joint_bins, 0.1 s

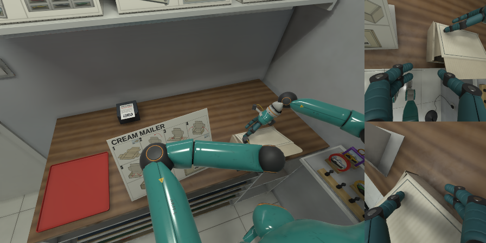R joints 75 70 -65 86 -67 65 -101, 537 -229 924, 8 49 -87, 61 -71 -35, 81, tips 0 -51 146, 12 47 147, -12 47 147. L joints 101 30 -69 122 -113 87 24, 361 -90 1005, 38 -26 -89, -4 -96 27, 49, tips 0 34 146, 12 -33 147, -12 -33 147. Torso joints 469. Base. Camera 142 257 1605, 62 -20 -76, -30 -95 1

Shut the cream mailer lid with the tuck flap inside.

128 128 128 128 128 128 128 134 128 128 127 128 128 128 128 128 128 130 127 131 127 136 132 131 129 128 134 128 128 122 128 128 122 128 128 128 128 128
